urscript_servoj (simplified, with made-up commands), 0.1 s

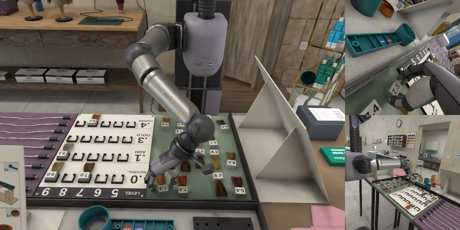R joints 97 18 64 64 -104 -92 124, 603 -147 887, 0 1 -100, 21 -98 -1, 32, tips 12 17 105, 20 62 105, 5 62 106, -8 34 55. Torso joints 754. Base. Camera 1037 -125 1433, -82 0 -58, -1 100 1
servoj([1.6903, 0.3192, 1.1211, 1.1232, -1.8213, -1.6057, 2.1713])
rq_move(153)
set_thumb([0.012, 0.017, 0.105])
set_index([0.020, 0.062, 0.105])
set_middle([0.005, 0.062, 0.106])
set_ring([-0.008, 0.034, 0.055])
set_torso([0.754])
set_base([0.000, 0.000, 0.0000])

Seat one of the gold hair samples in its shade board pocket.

servoj([1.6785, 0.3135, 1.1139, 1.1154, -1.8237, -1.5930, 2.1765])
rq_move(183)
set_thumb([0.013, 0.021, 0.105])
set_index([0.020, 0.058, 0.105])
set_middle([0.005, 0.056, 0.106])
set_ring([-0.009, 0.034, 0.055])
set_base([0.000, 0.000, -0.0001])
